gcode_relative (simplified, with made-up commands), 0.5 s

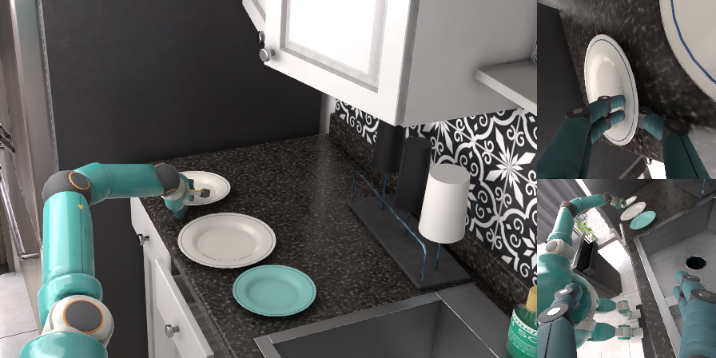R 467 -86 230, -22 82 -53, 91 -2 -42, 126, tips 0 -75 146, 12 74 147, -12 74 147. L 400 881 22, 34 66 -67, -31 -60 -74, 0, tips 0 8 144, 12 -8 145, -12 -8 144. Camera 43 -838 1088, 28 82 -49, 95 -30 4

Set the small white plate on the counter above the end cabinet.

T2 G91 G1 X0.5 Y1.1 Z3.0 A-2.4 B1.0 C0.0 S0.7
T2 M100 (thumb) 0.0 16.1 7.8
T2 M100 (index) 0.0 -16.5 7.6
T2 M100 (middle) 0.0 -13.9 5.8
